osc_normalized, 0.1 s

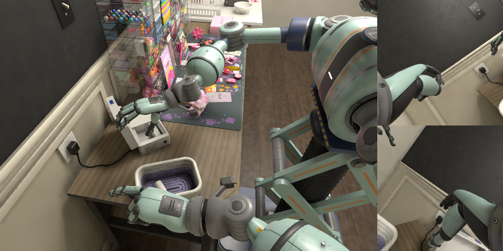R 648 98 189, 50 32 -81, 69 42 59, 84, tips 15 -2 125, 20 97 126, 4 98 125, -12 98 122. L 528 382 251, 61 0 -79, -79 0 -61, 0, tips 33 -78 94, 29 -110 121, 5 -41 64, -10 -37 59. Camera 373 577 731, 14 -69 -71, -98 -19 -1

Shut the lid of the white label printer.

[0.109, -0.079, -0.013, -0.008, 0.007, -0.024, -0.76, 0.000, -0.051, -0.006, 0.006, 0.025, -0.008, 0.000, 0.010, -0.003, 0.000, 0.000, 0.000, 0.000, 0.000, 0.000, 0.000, 0.000, 0.000, 0.99, 0.000, 0.000, 0.000, 0.000, 0.000, 0.000, 0.000, 0.000, 0.000, 0.000, 0.000, 0.000]
